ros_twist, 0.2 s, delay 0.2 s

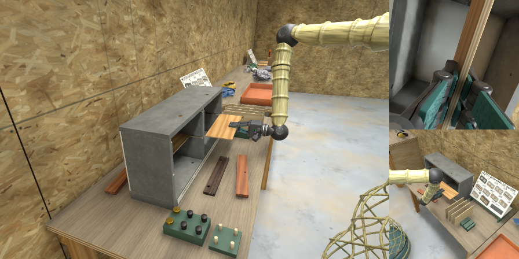R 680 -418 164, 99 -16 0, 0 0 100, 6. Base. Camera 695 654 632, 16 -90 -42, -99 -17 -1

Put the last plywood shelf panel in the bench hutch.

twist: {linear: {x: 0.020, y: 0.007, z: 0.003}, angular: {x: -0.03, y: -0.02, z: -0.13}}
gripper: {position: 0.000}
cmd_vel: {linear: {x: 0.000, y: 0.000}, angular: {z: 0.00}}
